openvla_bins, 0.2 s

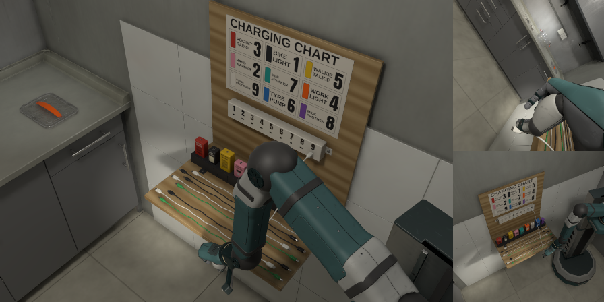R -38 334 1327, 7 55 83, -83 -42 35, 15, tips 15 26 124, 15 67 125, 6 44 74. Base. Camera 1989, 0 -74 -67

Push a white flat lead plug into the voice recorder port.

133 140 141 133 127 128 39 128 128 128 128 128 128 128 128 128 128 128 128
